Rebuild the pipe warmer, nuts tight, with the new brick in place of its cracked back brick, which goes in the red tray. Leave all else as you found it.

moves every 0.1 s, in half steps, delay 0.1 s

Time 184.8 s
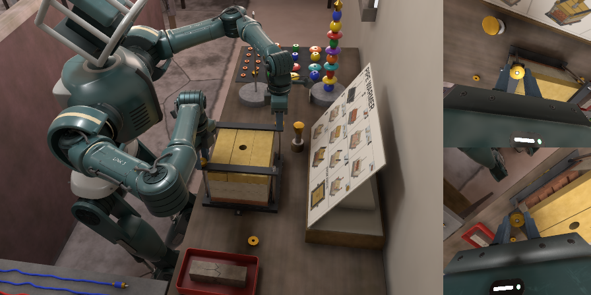C542 R472700453500600500564500577029e461641378 L530700488500600499475499403028e503645559

R502500500500566500500 L501502504502564500500
L500502502502522500500
R498500500500504500500 L500500500
R500500500498492500500 L500500498500492500500
R500500500498454500500 L502500500500454500500
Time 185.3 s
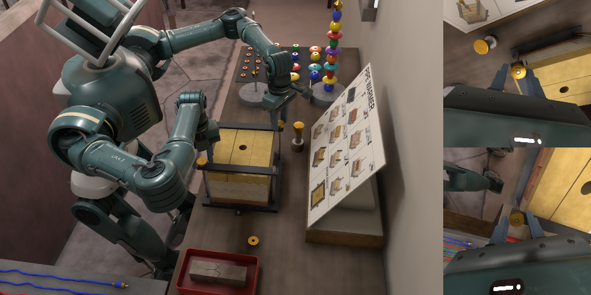C542 R472700453500600500593499536039e461639378 L530700489500600500432500427038e503646559

R500500500500412500500 L502500500500412500500e498488500
R500500500500392500500 L500500500498392500500
R500500500500390500500 L500498498498390500500
R500500500500390500500 L500500500500390500500
R500502500500390500500 L500500500500390500500
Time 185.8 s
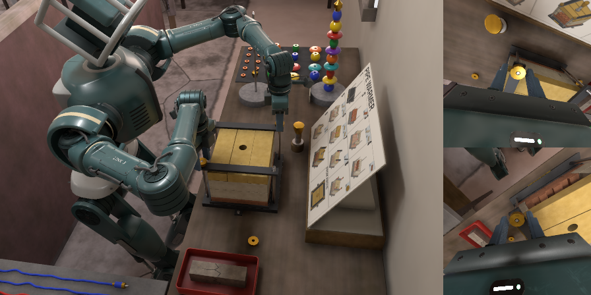C542 R472700453500600500543500590039e461642378 L530700489500600500501500400038e503644559

R500502500500388500500e502508500 L500500500500388500500e498488498
R500500500500388500500 L500500500500388500500
R500500500500390500500 L500500500498390500500
R500500500500390500500 L500500500498390498500
R500500500500390500500 L500500500500390500500
